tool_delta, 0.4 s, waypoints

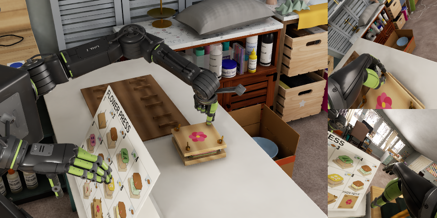R -192 604 666, 42 91 3, 90 -42 7, 96, tips 15 -12 123, 21 106 124, 4 107 125, -13 107 122, -28 105 102. L 128 800 1173, 1 100 0, -11 0 -99, 0, tips 10 -36 122, 21 -58 124, 7 -44 74, -10 -40 66, -21 -39 59. Base. Camera 870, -2 54 84, 100 4 0

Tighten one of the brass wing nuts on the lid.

R501499499500500500500t499500500i500500500m500500500r500500500l499500500 L499499503500500514506t500506504i500502500r500500500l500500501 B500500500
